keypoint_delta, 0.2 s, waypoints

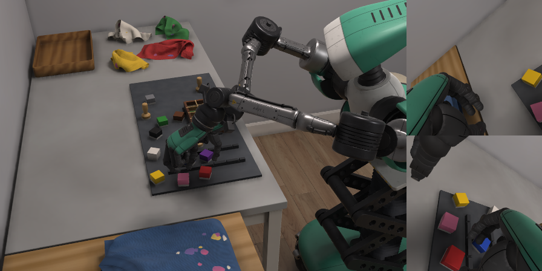R -30 840 1124, -2 100 2, -98 -2 21, 42, tips 15 18 124, 24 75 126, 6 75 125, -10 40 66, -21 40 59. L -85 780 1004, 1 100 -1, 97 -1 23, 15, tips 15 -32 125, 24 -62 126, 6 -62 125, -10 -40 66, -21 -39 59. Base. Camera 1721, -2 56 83, 100 4 0

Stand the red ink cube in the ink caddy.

R499513499500499498500499498t500500500i500500500m500500500r500500500l500500500 L500500501504499501495499499t500500500i500500500m500500500r499500500l500500500 B500500500
